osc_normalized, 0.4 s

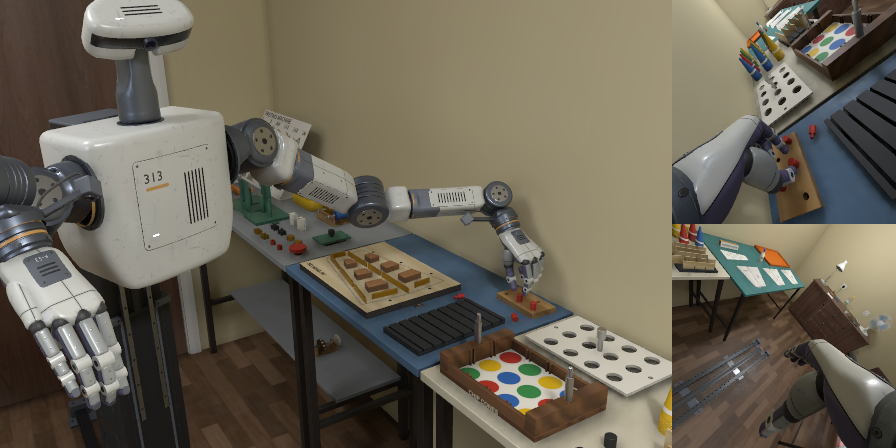R 445 -368 369, 0 0 -100, 100 0 0, 96, tips 15 -12 123, 21 106 124, 4 106 125, -13 107 122, -28 104 102. L 448 699 50, 5 -2 -100, -93 35 -5, 11, tips 15 -28 124, 15 -65 126, 6 -43 75, -10 -40 66, -21 -39 60. Base. Camera 1075 -665 751, -62 71 -34, 76 65 -5

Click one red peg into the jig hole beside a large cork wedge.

[0.000, 0.000, 0.000, 0.000, 0.000, 0.000, -1.00, 0.000, 0.000, 0.000, 0.000, 0.000, 0.000, 0.000, 0.000, 0.000, 0.000, 0.000, 0.000, 0.000, 0.000, 0.000, 0.000, 0.003, -0.063, 0.000, 0.000, 0.000, 0.76, 0.000, 0.000, 0.000, 0.000, 0.000, 0.000, 0.000, 0.000, 0.000, 0.000, 0.000, 0.000, 0.000, 0.000, 0.000, 0.000, 0.000, 0.000]
